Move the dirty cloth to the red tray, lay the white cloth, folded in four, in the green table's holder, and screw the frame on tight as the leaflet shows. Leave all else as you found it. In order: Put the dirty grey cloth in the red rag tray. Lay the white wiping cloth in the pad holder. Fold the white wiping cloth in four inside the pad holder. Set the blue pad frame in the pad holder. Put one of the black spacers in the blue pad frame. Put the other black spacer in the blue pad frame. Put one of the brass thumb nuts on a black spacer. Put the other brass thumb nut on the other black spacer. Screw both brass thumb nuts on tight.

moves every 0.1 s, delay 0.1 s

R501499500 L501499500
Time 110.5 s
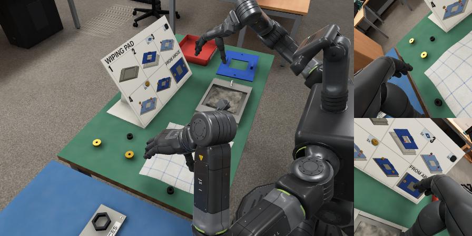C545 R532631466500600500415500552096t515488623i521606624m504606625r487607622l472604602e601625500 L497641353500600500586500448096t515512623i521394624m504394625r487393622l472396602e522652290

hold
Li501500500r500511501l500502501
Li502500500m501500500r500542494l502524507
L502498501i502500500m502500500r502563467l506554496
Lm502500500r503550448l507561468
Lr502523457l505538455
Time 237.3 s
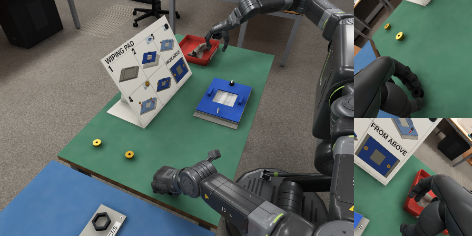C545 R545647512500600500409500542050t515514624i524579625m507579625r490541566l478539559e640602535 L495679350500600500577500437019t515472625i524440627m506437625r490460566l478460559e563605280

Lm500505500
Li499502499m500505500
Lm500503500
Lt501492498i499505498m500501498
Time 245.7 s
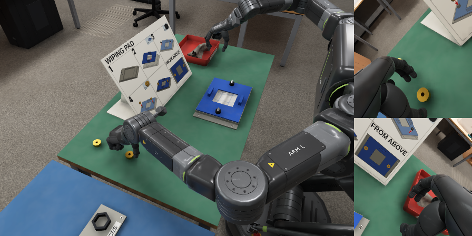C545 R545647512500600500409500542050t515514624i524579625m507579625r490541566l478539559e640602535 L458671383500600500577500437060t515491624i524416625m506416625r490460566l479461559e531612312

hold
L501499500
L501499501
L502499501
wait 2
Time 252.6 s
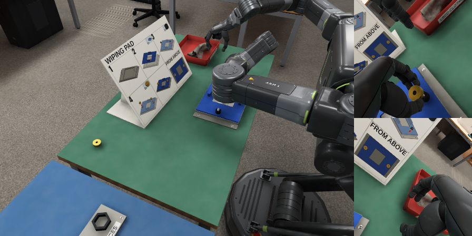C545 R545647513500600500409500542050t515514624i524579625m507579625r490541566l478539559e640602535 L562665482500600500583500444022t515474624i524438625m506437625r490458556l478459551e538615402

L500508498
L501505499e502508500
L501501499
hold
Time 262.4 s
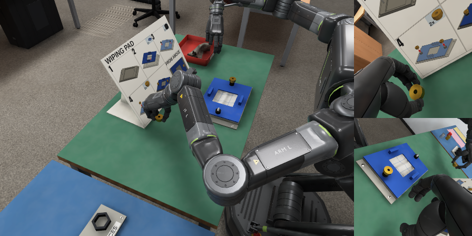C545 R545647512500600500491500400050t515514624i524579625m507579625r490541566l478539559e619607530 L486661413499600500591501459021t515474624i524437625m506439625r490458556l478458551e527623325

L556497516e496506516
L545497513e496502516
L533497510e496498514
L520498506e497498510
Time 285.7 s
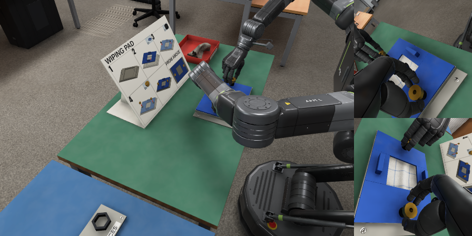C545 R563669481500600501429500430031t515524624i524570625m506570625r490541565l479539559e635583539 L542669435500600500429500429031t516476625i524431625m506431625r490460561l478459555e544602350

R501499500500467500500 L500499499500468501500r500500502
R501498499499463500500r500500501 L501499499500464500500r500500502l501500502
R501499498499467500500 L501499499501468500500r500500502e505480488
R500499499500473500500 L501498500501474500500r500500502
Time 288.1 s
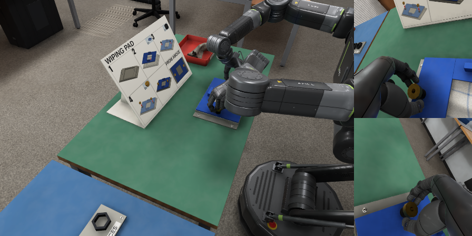C545 R563669481500600500595500532031t515524624i524570625m506570625r490541566l479539559e600600511 L542669435500600500595500532031t515476625i524430625m506430625r490460566l479461560e543599372

hold
Rt500504500i500497500m500496500 L501499500t500495500i499504500m500504500
R501499500500501500500t500505500i500495500m500495500 L501499500500501500500t500494500i499505500m500505500
R501499500500503500500m500495500 L501499500500503500500t500494500i500505500m500505500
R501499500500505500500t500499500i500495500 L501499500500505500500t500499500i500501500m500501500
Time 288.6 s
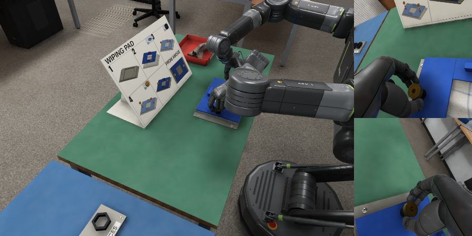C545 R563669481500600500595500531026t515527624i524567625m506567626r490541566l479539559e600600510 L542669435500600500595500532025t515473625i524433626m506433625r490460566l479461560e543599372

R501499500500511500500t501503499i499499500m500498499 L501499500500511500500t501493498i500503499m500503499r500499499l500500499
R501499499500520500500t501511498i499496499m500495498r500500498l500500499 L501499500500520500500t501486496i499507498m500505498r500500497l500500498e500493485
R501500499500534500500t502517496i499494498m500493497r500500497l501500497e507504509 L501499500500534500500t501482494i499509497m500508496l501500497
R501499500500546501500t502513497i499495498m500495498 L501499500500547500500r500500497
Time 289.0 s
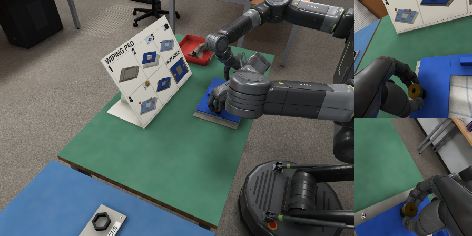C545 R563669481500600500599500515024t515527624i524566626m506565625r490541566l478539559e601601511 L542669435500600500599500515023t515471624i524434626m506434625r490460565l479461559e543597368

R501499500500552501500t502513496i499493498m499493498r500500497l501501497e517506524 L501498500500553500500i499510498m500508497r500500497l501499497e506492451
R502500500499553500500t502515496r500500497 L501498500500553500500t502483495i499509498r500500497
R502499500499551500500t502517495i499491498m499492497l500500498e526503530 L502498501500551500500r500500497l500500498e509491460
R502499500500549500500t502518495r500500497l500500498 L502499500501549500500r500500497l500500498
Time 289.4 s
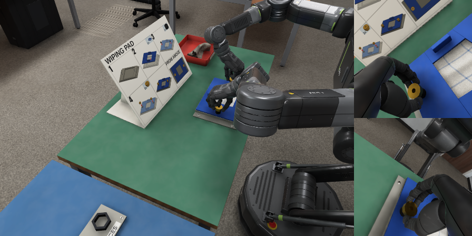C545 R563669481500600500583500445021t515528624i524565625m506564625r490541562l479540555e608603521 L542670435500600499583499445021t515471624i524434625m507435625r490460561l479460555e545594349

R502499500500540500500l500500498 L502499500501541500500e507484485
R502499500499529501500r500501497l500501498 L502499501501529500500e504478499
R502499500499522501500 L502499501500523500500r500499498l500499498
R502499499500521500500e516496512 L503499500500522500500
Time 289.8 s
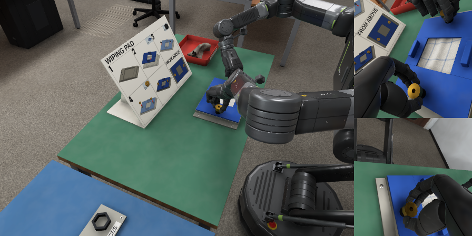C545 R563669482500600500538500408021t514528624i524564625m506563625r490541559l479540553e618603531 L542670435500600500538500408021t514471624i524435625m507435625r491460559l479460553e548587342

R501499499500521500500r499501498l500501499e507496506 L502499500500521500500e501489507
R502499499500521501500 L502499501500521500500t504483495r499499499l500499499e498508499
R502499499500522501500 L502499501500522500500
R502499499500523501500 L502499500500523500500
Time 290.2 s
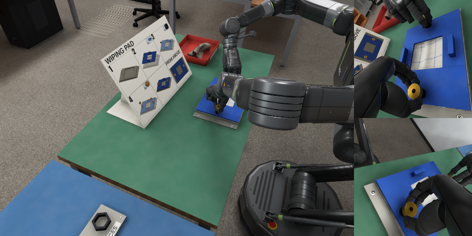C545 R563669482500600500507500400021t514528624i524564625m506563625r490542557l478541551e625602536 L541669435499600500508500400021t514471624i524435625m507435625r490459557l479459551e548583343

R501499499500522500500e514493508 L502499500500524500500r500498500
R502499499500523500500 L503499500500525499500
R502499499500529501500 L503499500500530499500
R501500499500535501500e514477505 L503499500500536500500e494521516
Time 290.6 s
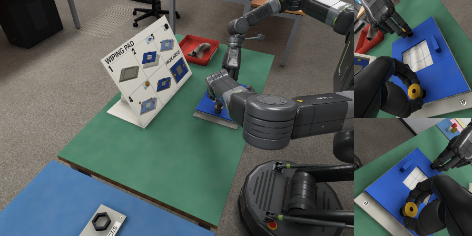C545 R563669482501600500473500404021t514528624i524564625m506563625r490542556l478541551e632599540 L541669435500600500474500404021t516472624i524435625m507436625r490458556l478459551e547594342

R501500499500535501500 L503499500500536500500
R501499499500529500500e498465493 L503499500500530499500
R501499499500523500500 L503499500500524499500
R501500499501520500500e493471488 L503499499499522500500t501482494m499505498r500500499e496503521
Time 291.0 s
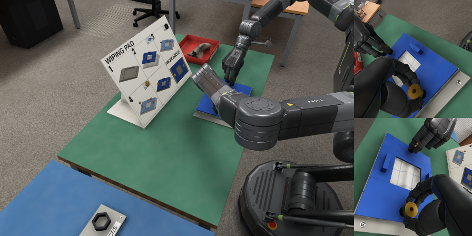C545 R563669482500600500431500428021t514528624i524564625m506563625r490542556l478541551e636587540 L541670435500600501432500427021t516472624i524435625m507436625r490457556l478459551e544601349

R502500498501520500500t504518495m500494499r500501499e496485494 L503499499499521500500
R502500498501521500500 L503499499499522500500
R501500498501526500500 L502499500499527500500
R501500499501530501500 L502499500499531500500
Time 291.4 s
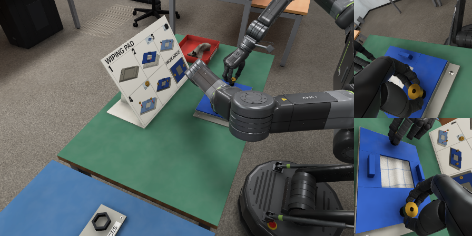C545 R563669482501600500412501452021t513528624i524564625m506564626r490543556l478541551e635580538 L541670435500600501412500452021t515472624i524435625m506436625r490457556l478459551e543602356

R501500499501533501500 L503499499499533500500e499501532
R501500499501540500500t506519495m500493497 L503499499500540501500
R500500499501548500500e471513487 L502499499499548501500e503499543
R500500498501552501500 L502499499499553500500
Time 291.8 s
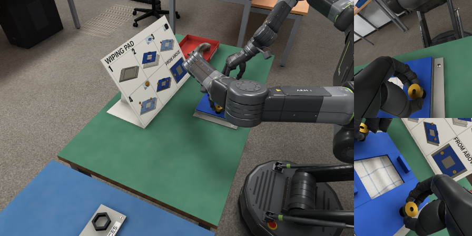C545 R563669482501600499400501500021t514528624i524564625m506564626r490543556l478541551e633589539 L542670435500600501400500499021t516472624i524435625m506437624r490457556l478459551e543604369

R500499498501554501500e457509472 L502499499499555500500e507495539
R499499498501554500500 L502499499499554501500
R499500498502553500500e461511467 L501499499499554501500e506491525
R499499499502546500500 L501499499499547501500t499481495i498509497m501504499
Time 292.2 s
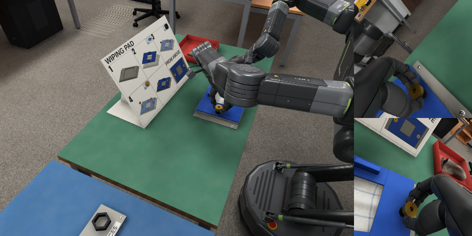C545 R563669482500600499430501571021t515528624i524564625m506563625r490543556l478541551e617593529 L542670435500600501429499571021t517472624i524435625m506437624r490457556l478459551e545602384

R499499499501538500500 L501499499499539501500
R499499499501523500500 L501499499499523501500
L501499499499509501500
hold
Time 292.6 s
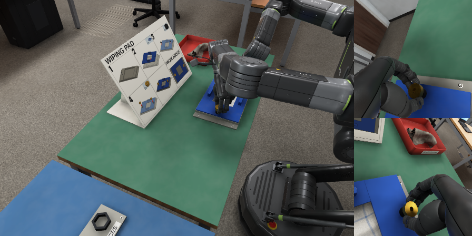C545 R563669481499600499477501597021t515528624i524565625m506564625r490543556l478541551e608598521 L542670435501600501476499597021t516471624i524434625m507436625r490457556l478459551e546599389

hold
R499499500501497500500t502511497i499495498m500496498 L501499499499498501500t499489497i499506498m500503499
R499499500501493500500t500502500i500499500m500499500e501495501 L501499499499493501500t500498500i500501500m500501500
R499499500500484500500t500499500i500501500m500501500 L501499499500484501500t500501500i500499500m500499500e499503499
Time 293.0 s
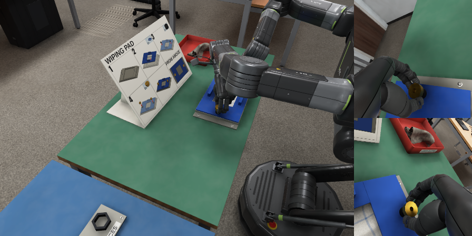C545 R563669481500600500477500597021t515528624i524565625m506564625r490543556l478541551e608598521 L542670435501600500477500597021t516471624i524434625m507436625r490457556l478459551e546599389

R499499499500474500500t500499500i500501500m500502500 L501499499500475501500t500501500i500498500m500499500
R500499500501462500500t500498500i500502500m500502500 L500499499500462501500t500501500i500498500m500498500e497508492
R501499500501452500500t500498500i500503500m500502500e529488525 L500499498500452500500t501502500i500497500m500497500
R501498499500448500500t500496500i500504500m500503500 L500499498500448500500t501502500i500497500m500497500
